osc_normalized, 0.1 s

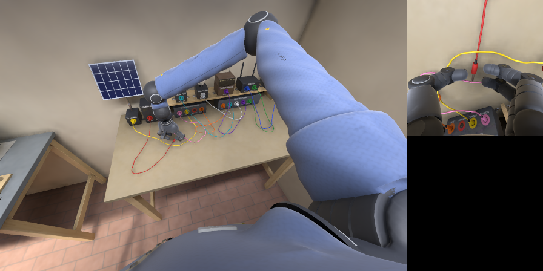R 707 21 890, 19 -5 -98, 52 85 6, 28, tips 0 -26 159, 15 25 160, -15 24 160. Base. Head -15 49. Camera 132 -24 1545, 63 -17 -76, -26 -97 0

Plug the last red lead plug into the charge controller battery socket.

[0.002, 0.000, -0.044, 0.014, -0.002, -0.019, 0.74, 0.000, 0.000, 0.000, 0.000, 0.000, 0.000, 0.000, 0.000, 0.000, 0.000, 0.000, 0.000, 0.000, 0.000]
